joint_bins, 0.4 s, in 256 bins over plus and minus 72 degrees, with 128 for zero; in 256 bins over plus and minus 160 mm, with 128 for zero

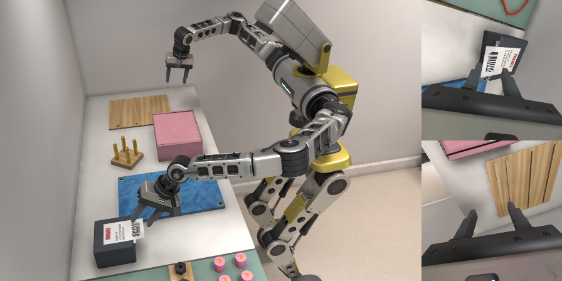R joints 129 68 -121 103 92 -88 -55, 448 -387 175, 18 -15 -97, 98 -4 19, 63. L joints 101 42 -112 66 89 -47 -64, 671 319 109, 57 -2 -82, 82 -3 57, 40. Torso joints 388. Base. Camera 656 1085 934, -19 -78 -59, -97 24 0

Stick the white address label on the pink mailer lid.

128 128 128 128 128 128 128 146 123 124 130 119 130 131 123 93 128 128 128 128
